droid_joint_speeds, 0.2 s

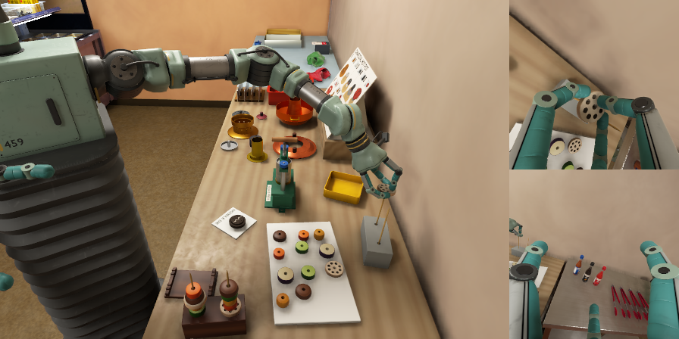R joints 46 20 -23 135 70 -83 140, 499 -7 506, 63 77 -7, 76 -63 -14, 142, tips 0 -82 147, 71 41 147, -71 41 147. L joints 35 87 -56 70 86 -40 -138, 433 782 196, 49 37 -79, 62 49 61, 28, tips 0 14 140, 26 1 142, -26 1 142. Torso joints 479. Base. Camera 886 129 764, -73 38 -57, 47 88 -2

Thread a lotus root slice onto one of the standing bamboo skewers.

[0.00, 0.00, 0.00, 0.00, 0.00, 0.00, 0.00, 0.00, 0.000, 0.000, 0.000, 0.000, 0.000, 0.000, 0.000, 0.000, 0.000, 0.00, 0.00, 0.00, 0.00, 0.00, 0.00, 0.00, 0.91, 0.000, 0.000, 0.000, 0.000, 0.000, 0.000, 0.000, 0.000, 0.000, 0.000, 0.000, 0.000, 0.00]
